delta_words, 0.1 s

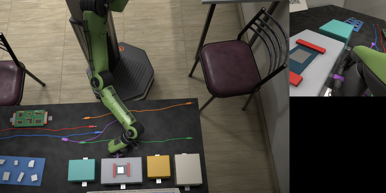R -167 1443 249, 2 94 -35, -100 -1 -10, 0, tips 17 36 106, 19 57 107, 7 45 63, -10 43 56. Base. Camera 1471, -2 93 37, 100 2 0

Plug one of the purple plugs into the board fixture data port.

R left 2 down 3 away 28 tipnear 1 tipleft 2 close 1t504517491i504482487m500500500r500500500 B500500500
